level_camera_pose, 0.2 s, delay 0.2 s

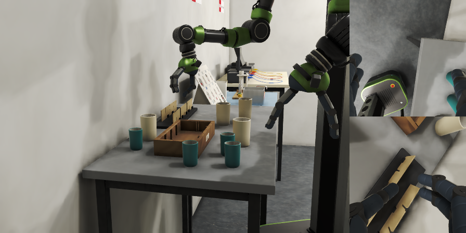R 20 218 1482, -31 86 -39, -76 -48 -44, 28, tips 0 -22 144, 12 23 146, -12 23 146. L 300 219 854, -12 99 -7, -96 -10 26, 126, tips 0 75 145, 12 -74 147, -12 -74 147. Base. Camera 355, 0 21 98, 100 2 0
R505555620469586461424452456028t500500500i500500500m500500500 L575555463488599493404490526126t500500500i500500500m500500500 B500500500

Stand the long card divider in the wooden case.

R501556628470584455486449415015t500508499i500492499m500492499
